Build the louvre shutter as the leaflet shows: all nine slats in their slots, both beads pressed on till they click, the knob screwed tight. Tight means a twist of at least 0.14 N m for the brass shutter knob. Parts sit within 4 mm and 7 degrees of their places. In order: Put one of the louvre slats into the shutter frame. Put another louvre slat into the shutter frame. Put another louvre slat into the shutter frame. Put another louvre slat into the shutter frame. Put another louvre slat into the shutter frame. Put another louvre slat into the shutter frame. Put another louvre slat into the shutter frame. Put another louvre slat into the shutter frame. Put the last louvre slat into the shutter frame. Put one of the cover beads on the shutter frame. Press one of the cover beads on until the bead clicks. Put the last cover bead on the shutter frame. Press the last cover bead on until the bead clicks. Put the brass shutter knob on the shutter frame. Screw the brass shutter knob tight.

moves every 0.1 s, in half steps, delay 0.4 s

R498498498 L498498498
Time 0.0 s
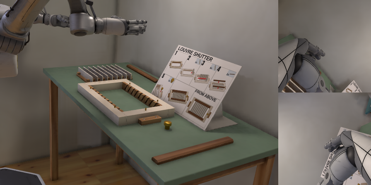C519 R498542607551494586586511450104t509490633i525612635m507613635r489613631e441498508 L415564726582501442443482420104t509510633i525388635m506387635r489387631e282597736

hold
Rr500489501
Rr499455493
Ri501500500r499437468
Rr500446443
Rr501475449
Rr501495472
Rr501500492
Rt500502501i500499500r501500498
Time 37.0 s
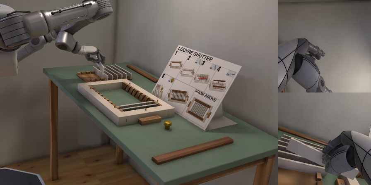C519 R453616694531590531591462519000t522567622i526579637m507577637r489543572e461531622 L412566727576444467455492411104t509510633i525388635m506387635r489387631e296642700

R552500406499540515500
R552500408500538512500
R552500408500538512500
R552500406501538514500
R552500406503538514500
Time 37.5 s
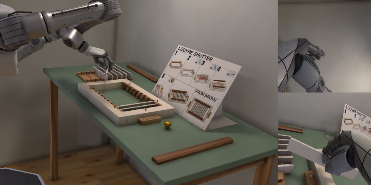C519 R466615670528594520596474487000t522567622i526579637m507577637r489543572e472530606 L412566727576444467455492411104t509510633i525388635m506387635r489387631e296642700

R552500406505538513500
R552500406504538511500
R552500406506538511500
R550500408506538511500
R550500406508538511500
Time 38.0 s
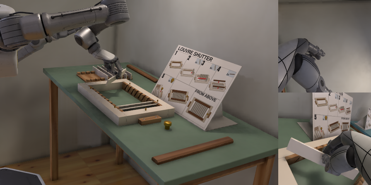C519 R480616646522597513588486455000t522567622i526579637m507577637r489543572e481531585 L412566727576444467455492411104t509510633i525388635m506387635r489387631e296642700

R552500408508538509500
R550504408508536509500
R545510413508534509500
R533522434507530507500
R520532459507524505500
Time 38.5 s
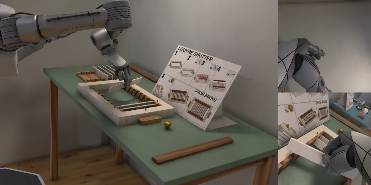C519 R494616622516598513569499427000t522567622i526579637m507577637r489543572e485532559 L412566727576444467455492411104t509510633i525388635m506387635r489387631e296641700

R509522482
R501508494500504500500
hold
hold
hold
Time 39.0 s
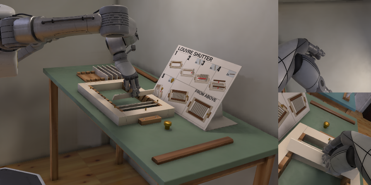C519 R504621604513598516545509411000t522567622i526579637m507577637r489543572e483536541 L412566726576445467456492411104t509510633i525388635m506387635r489387631e296642700

hold
R498498500
R498498502
hold
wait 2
R495504503502498500500
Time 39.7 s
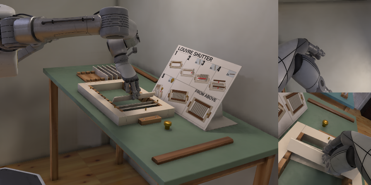C519 R504622603513598516543509410000t522567622i526579637m507577637r489543572e483537541 L412566727576444467456492411104t509510633i525388635m506387635r489387631e296642700

R491510506
R489512504502498498500
R488510502
R491510504498496502500
R495512507495494507500
R495520513
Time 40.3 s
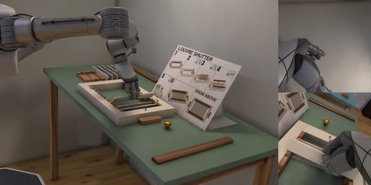C519 R504623604513598517544510411000t522567622i526579637m507577637r489543572e484537542 L412566727576444467456492411104t509510633i525388635m506387635r489387631e296642700

R491528518498498502500
R488530519
R489526517
R492514510
R496504503
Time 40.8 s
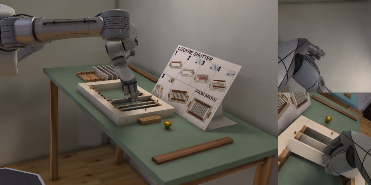C519 R502627606510598516547509412000t522567622i526579637m507577637r489543572e485539545 L412566727576444467456492411104t509510633i525388635m506387635r489387631e296642700

hold
hold
Rt499495504i500499500m500499500
Rt495473512i500499500
hold
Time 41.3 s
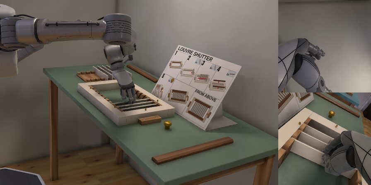C519 R500633610510598515547509412000t522567622i526579637m507577637r489543572e486543549 L412566727576444467456492411104t509510633i525388635m506387635r489387631e296642700

Rt495472510i500499500m500499500
Rt499496502
Rt501507498
Rt502512497
Rt502509497
Rt501505498
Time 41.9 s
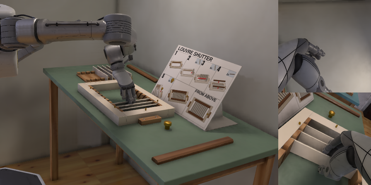C519 R500633610510598516547509412025t516538634i526580637m507578637r489543572e486543549 L412566727576444467456492411104t509510633i525388635m506387635r489387631e296642700

hold
Rt500502499
hold
R499494496
R507474484
R513450475500498500500
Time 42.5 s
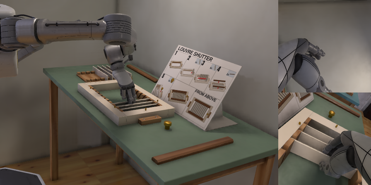C519 R500633610510598516547509412012t519551630i526580637m507578638r489543572e486543549 L412566727576444467456492411104t509510633i525388635m506387635r489387631e296642700

R507432486498490498500
R496428511493482495500t499497501
R478448550491472494500t499494503
R462474581490466492500t498493504
R454492595490464490500t499494503e506490601
R452498594492464489500
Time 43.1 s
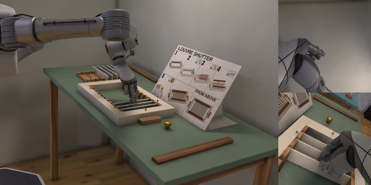C519 R502624607510598516550509414010t519552630i526579637m507577637r489543572e484538544 L412566726576444467455492411104t509510633i525388635m506387635r489387631e296642700

R452498594494462489500t500498501
R452498592494462489500
R452500592495464487500t500499500
R452500592495464487500
R452500592497462486500
